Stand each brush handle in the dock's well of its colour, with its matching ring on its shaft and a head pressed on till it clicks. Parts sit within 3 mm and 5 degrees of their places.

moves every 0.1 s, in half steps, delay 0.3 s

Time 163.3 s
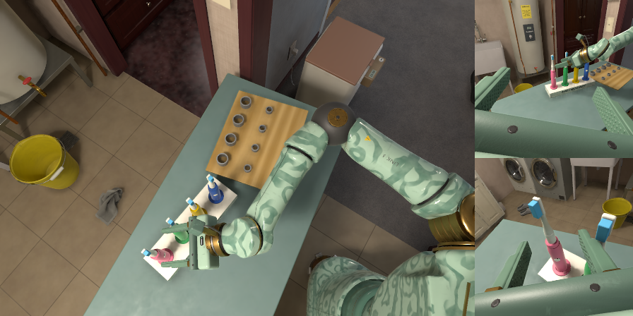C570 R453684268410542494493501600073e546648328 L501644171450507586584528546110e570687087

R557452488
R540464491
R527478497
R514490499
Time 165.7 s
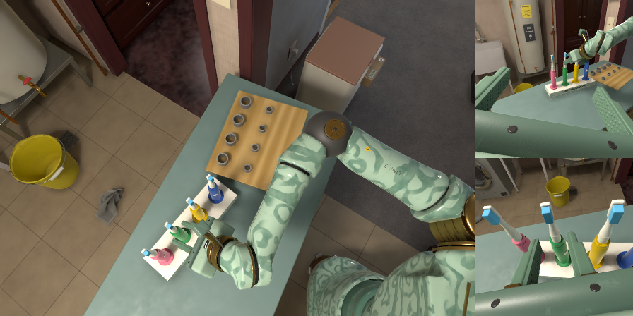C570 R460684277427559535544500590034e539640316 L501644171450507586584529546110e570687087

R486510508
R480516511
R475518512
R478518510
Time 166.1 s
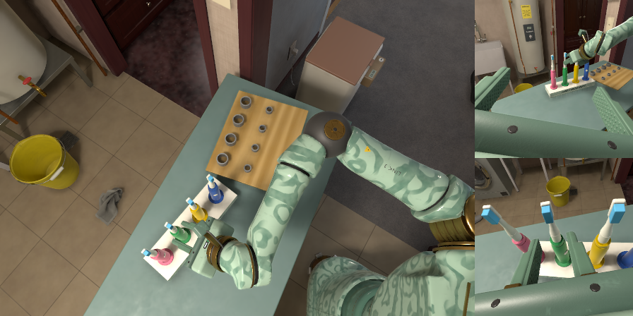C570 R459685277427559535543500590034e539641316 L501644171450507586584529546110e570687087

R482514509
R489506506
R496502501
R500500500
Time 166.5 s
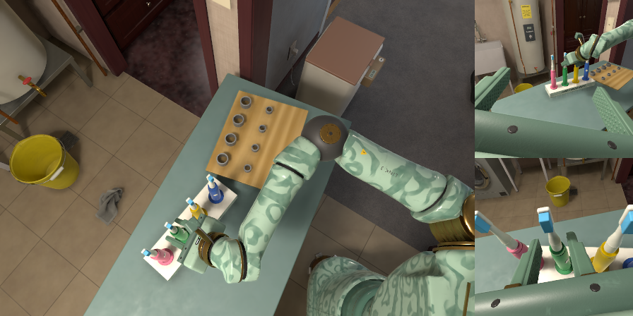C570 R454689279427559535543500590034e538644316 L501644171450507586584529546110e570687087

R500500500
hold
hold
R502498500498500500466
R502498502
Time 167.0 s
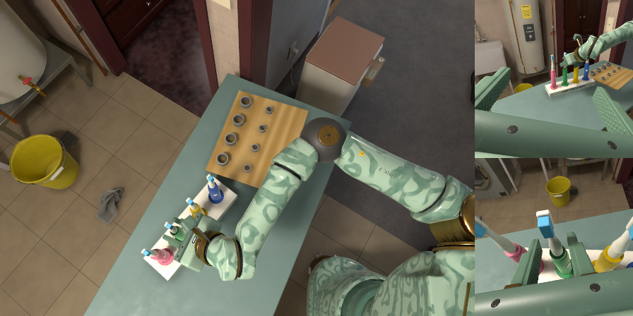C570 R453690280427559535543500590034e538645315 L501644171450507586584529546110e570687087

R502498502500502500500
R502500502500506502500
R500500500500512502500
R500498500500514500500
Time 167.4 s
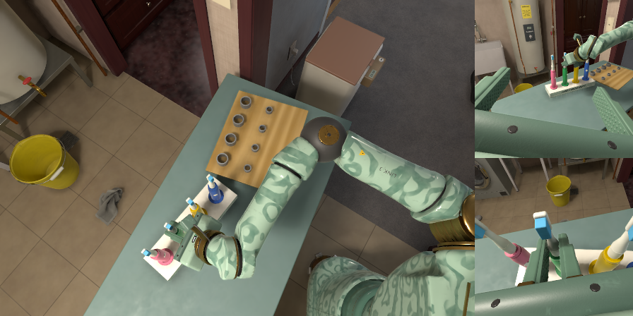C570 R453690280427559535543501590014e538644316 L501644171450507586584529546110e570687087

R502500500500516500500
R502498500500516500500
R502500500500514500500
R500500500500510500519
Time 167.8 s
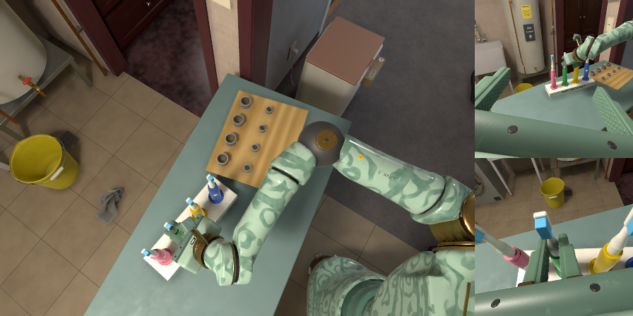C570 R453690280430559540551501586014e536644313 L501644171450507586584529546110e570687087

hold
hold
R502498500
hold
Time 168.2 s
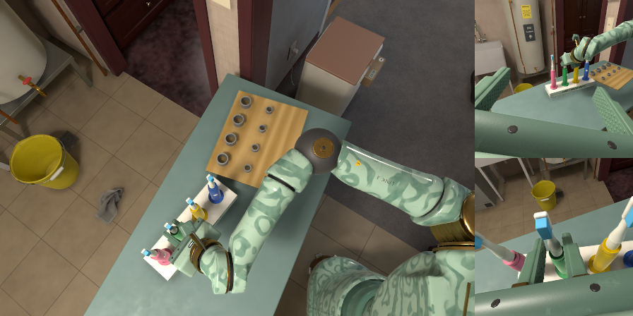C570 R453690280434559547558501581033e534644309 L501644171450507586584529546110e570687087

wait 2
R507494497
R514488492
R526478482
R535468476
R547460468
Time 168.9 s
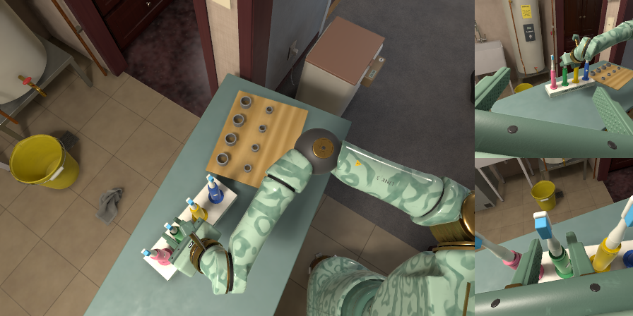C570 R453690280434559547558501581033e534644309 L501644171450507586584529546110e570687087

R554454463e506454491
R558450460
R559448458500500500540
R556452460500500498540
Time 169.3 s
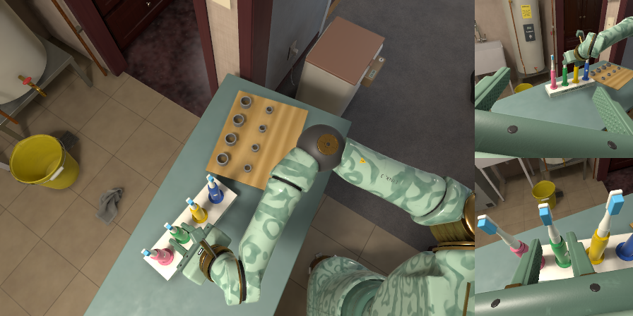C570 R460684275434559546558501582033e535640309 L501644171450507586584529546110e570687087

R551456467500502498540
R542466473500502500537
R530476479
R514486490
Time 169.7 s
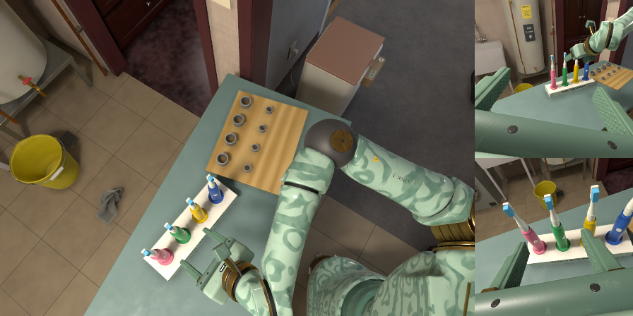C570 R471674267433559546558501582073e537629306 L501644171450507586584529546110e570687087

R505494497
hold
hold
hold
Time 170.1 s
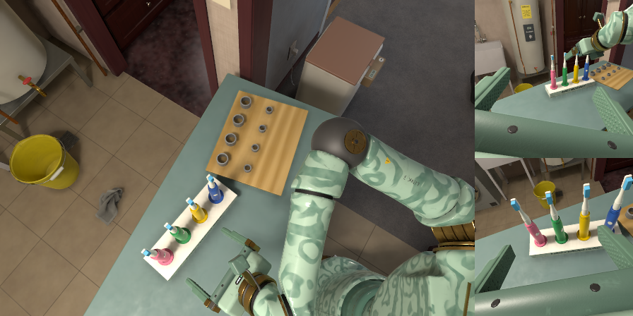C570 R478668262434559547558501581110e538622303 L501644171450507586584529546110e570687087

hold
hold
hold
hold
